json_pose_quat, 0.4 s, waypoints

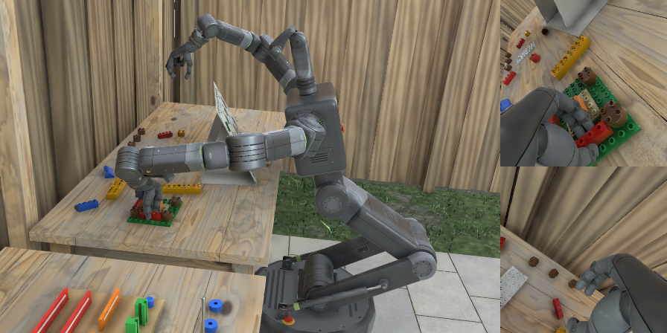R 595 -231 288, 0 0 -100, 100 0 0, 38, tips 15 20 124, 24 73 125, 6 73 125, -10 40 66, -22 39 60. L 519 423 26, 2 -1 -100, 10 100 -1, 14, tips 16 -29 124, 24 -60 125, 6 -58 125, -11 -43 56, -22 -42 51. Base. Camera 128 1681 724, 8 -92 -38, -99 -11 6
{"right": {"position": [0.595, -0.231, 0.288], "rotation": [0.000, -0.707, -0.707, -0.001], "gripper": 0.038, "thumb": [0.015, 0.020, 0.124], "index": [0.024, 0.073, 0.125], "middle": [0.006, 0.073, 0.125], "ring": [-0.010, 0.040, 0.066], "little": [-0.022, 0.039, 0.060]}, "left": {"position": [0.519, 0.423, 0.026], "rotation": [0.010, 0.048, 0.999, -0.006], "gripper": 0.014, "thumb": [0.016, -0.029, 0.124], "index": [0.024, -0.060, 0.125], "middle": [0.006, -0.058, 0.125], "ring": [-0.011, -0.043, 0.056], "little": [-0.022, -0.042, 0.051]}, "base": [0.000, 0.000, 0.000]}

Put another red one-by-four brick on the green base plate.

{"right": {"index": [0.024, 0.074, 0.125], "ring": [-0.010, 0.040, 0.065]}, "left": {"position": [0.532, 0.397, 0.075], "rotation": [0.010, -0.005, 1.000, -0.007], "gripper": 0.028, "thumb": [0.015, -0.024, 0.124], "index": [0.024, -0.067, 0.125], "middle": [0.006, -0.068, 0.125], "ring": [-0.010, -0.041, 0.062], "little": [-0.022, -0.041, 0.054]}}
